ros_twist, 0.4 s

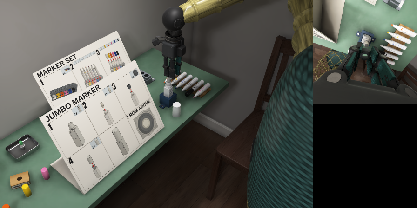R 549 -452 176, 0 0 -100, -28 -96 0, 23. Camera 249 576 933, 25 -71 -66, -94 -34 0

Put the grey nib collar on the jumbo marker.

twist: {linear: {x: 0.002, y: 0.001, z: -0.002}, angular: {x: 0.00, y: 0.01, z: 0.07}}
gripper: {position: 0.000}
